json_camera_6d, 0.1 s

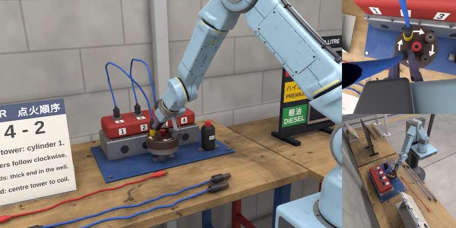R -50 38 1021, -43 57 70, 73 -23 64, 16. Base. Camera 489, -4 -96 -29
{"arm": {"position": [-0.050, 0.038, 1.021], "rotation": [-0.532, -0.787, 0.313, 0.727, -0.235, 0.645], "gripper": 0.016}, "base": [0.000, 0.000, 0.000]}

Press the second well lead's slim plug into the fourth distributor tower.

{"arm": {"position": [-0.049, 0.043, 1.022], "rotation": [-0.531, -0.787, 0.314, 0.727, -0.234, 0.645], "gripper": 0.000}, "base": [0.000, 0.000, 0.000]}
